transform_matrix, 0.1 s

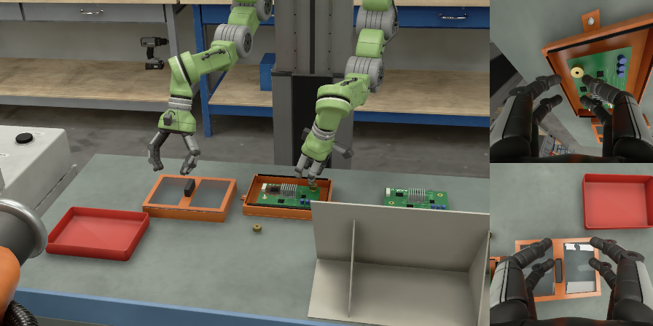R 560 -289 136, 46 -9 -89, -2 -100 9, 55, tips 19 -36 146, 18 36 147, -18 36 146, -18 -36 146. L 434 50 70, -22 -25 -94, 94 -31 -14, 29, tips 19 23 147, 18 -23 147, -18 -22 147, -18 22 147. Base. Camera 1821 212 917, -84 -20 -50, -21 98 -5
right matrix: 0.890 -0.019 0.456 0.560 0.024 -0.996 -0.087 -0.289 0.456 0.089 -0.886 0.136; gripper: 0.055; thumb: 0.019 -0.036 0.146; index: 0.018 0.036 0.147; middle: -0.018 0.036 0.146; ring: -0.018 -0.036 0.146
left matrix: 0.260 0.940 -0.219 0.434 0.916 -0.312 -0.252 0.050 -0.305 -0.135 -0.943 0.070; gripper: 0.029; thumb: 0.019 0.023 0.147; index: 0.018 -0.023 0.147; middle: -0.018 -0.022 0.147; ring: -0.018 0.022 0.147
base: 0.000 0.000 0.000

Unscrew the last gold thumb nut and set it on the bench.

right gripper: 0.056; thumb: 0.019 -0.036 0.147; index: 0.018 0.035 0.147; middle: -0.018 0.035 0.146; ring: -0.018 -0.035 0.146
left matrix: 0.519 0.827 -0.216 0.434 0.785 -0.561 -0.264 0.049 -0.339 -0.033 -0.940 0.063
